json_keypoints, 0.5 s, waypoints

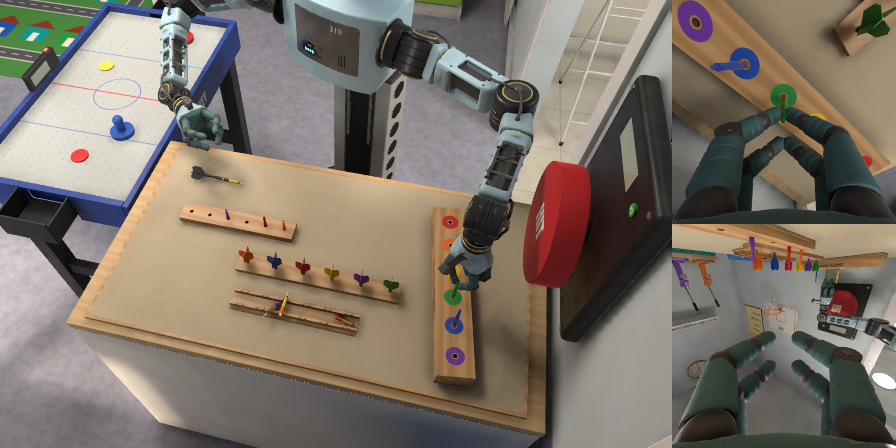R 453 -124 160, 34 94 8, -94 34 0, 15, tips 19 -16 131, 19 16 131, -19 16 131, -19 -16 131. L 423 586 122, 0 2 -100, -33 -94 -1, 0, tips 19 7 131, 19 -9 131, -19 -5 130, -19 5 130. Base. Camera 1066 700 1142, -48 -34 -81, -58 82 0
{"right": {"points": [411.9, -236.9, 150.1, 469.3, -130.4, 159.8, 435.9, -118.3, 159.7], "thumb": [18.8, -15.9, 130.9], "index": [18.6, 15.8, 131.0], "middle": [-18.6, 16.3, 131.4], "ring": [-18.6, -16.4, 131.3]}, "left": {"points": [423.7, 584.4, 242.4, 420.1, 576.8, 122.2, 426.8, 595.7, 122.5], "thumb": [18.5, 7.2, 130.7], "index": [18.6, -9.0, 130.9], "middle": [-18.6, -5.1, 130.1], "ring": [-18.6, 5.3, 129.9]}, "base": [0.0, 0.0, 0.000]}

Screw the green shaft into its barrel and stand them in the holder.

{"right": {"points": [412.1, -236.6, 150.2, 469.7, -130.2, 159.7, 436.0, -118.0, 159.7], "thumb": [18.8, -16.1, 130.9], "index": [18.6, 15.9, 131.0], "middle": [-18.6, 16.7, 130.6], "ring": [-18.6, -16.4, 130.5]}, "left": {"points": [439.8, 599.0, 239.6, 432.0, 601.1, 119.4, 451.9, 599.6, 119.8], "thumb": [18.5, -6.0, 124.6], "index": [18.6, 14.2, 117.9], "middle": [-18.6, 14.5, 118.4], "ring": [-18.6, -13.5, 118.3]}, "base": [0.0, 0.0, -0.001]}
